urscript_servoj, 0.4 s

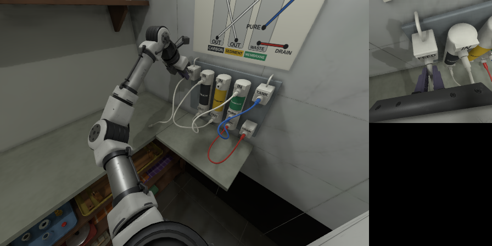R joints -20 90 51 78 -84 -90 4, 850 -232 303, 31 -54 -78, -86 -50 1, 12. Torso joints 574. Base. Head -19 41. Camera 249 -26 555, 72 -24 -66, -32 -95 0
servoj([-0.3571, 1.5702, 0.8835, 1.3644, -1.4687, -1.5673, 0.0695])
rq_move(227)
set_torso([0.574])
set_base([0.000, 0.000, 0.0000])
set_head([-0.3238, 0.7159])

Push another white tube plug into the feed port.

servoj([-0.3301, 1.5764, 0.8909, 1.3292, -1.4621, -1.5629, 0.0774])
rq_move(255)
set_base([0.000, 0.000, 0.0006])
set_head([-0.3256, 0.7174])
